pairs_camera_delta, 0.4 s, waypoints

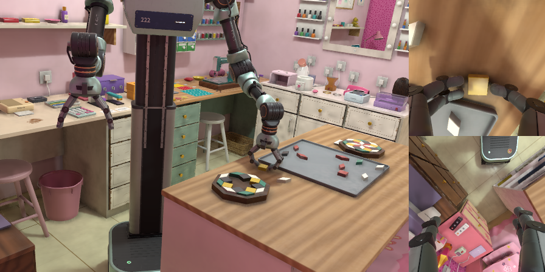R -358 -38 1192, -8 94 33, 97 0 24, 126, tips 0 -75 146, 12 74 147, -12 74 147. L 238 126 1577, -8 94 33, -90 -21 37, 40, tips 0 29 130, 12 -28 131, -12 -28 131. Base. Camera 629, 8 -94 -33

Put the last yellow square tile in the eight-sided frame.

R: position x=+0 y=+0 z=+0 thumb thumb_x=+0 thumb_y=+0 thumb_z=+0 index index_x=+0 index_y=+0 index_z=+0 middle middle_x=+0 middle_y=+0 middle_z=+0 | L: position x=+0 y=+0 z=+0 rotation rx=-0.1 ry=+0.5 rz=+0.1 grip=-14 thumb thumb_x=+0 thumb_y=-8 thumb_z=+0 index index_x=+0 index_y=+7 index_z=+0 middle middle_x=+0 middle_y=+7 middle_z=+0 | base forward=+0 left=+0 turn_left=+0.1
